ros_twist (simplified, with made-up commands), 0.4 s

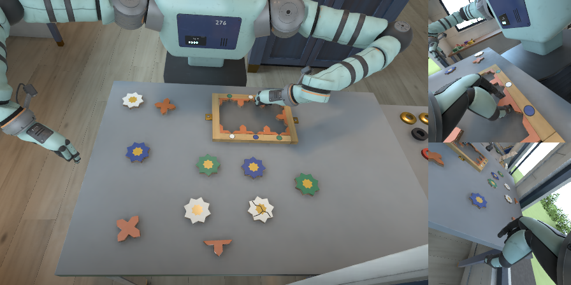R 518 -347 922, 0 0 -100, 42 91 0, 28, tips 13 11 104, 13 68 105, 5 36 62. L 275 187 881, -41 1 -91, 3 100 0, 8, tips 13 -25 104, 13 -53 105, 6 -37 56. Base. Camera 843 -25 1482, -56 7 -83, 1 100 7

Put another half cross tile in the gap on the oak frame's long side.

right_twist: {linear: {x: 0.001, y: 0.002, z: -0.001}, angular: {x: 0.00, y: 0.00, z: -0.01}}
right_gripper: {position: 0.028}
right_thumb: {thumb_x: 0.000, thumb_y: 0.000, thumb_z: 0.000}
right_index: {index_x: 0.000, index_y: 0.000, index_z: 0.000}
right_middle: {middle_x: 0.000, middle_y: 0.000, middle_z: 0.000}
left_twist: {linear: {x: -0.003, y: 0.000, z: -0.001}, angular: {x: 0.00, y: 0.00, z: 0.00}}
left_gripper: {position: 0.012}
left_thumb: {thumb_x: -0.002, thumb_y: 0.018, thumb_z: 0.003}
left_index: {index_x: -0.001, index_y: -0.015, index_z: 0.002}
left_middle: {middle_x: 0.000, middle_y: 0.000, middle_z: 0.000}
cmd_vel: {linear: {x: 0.000, y: 0.000}, angular: {z: 0.000}}
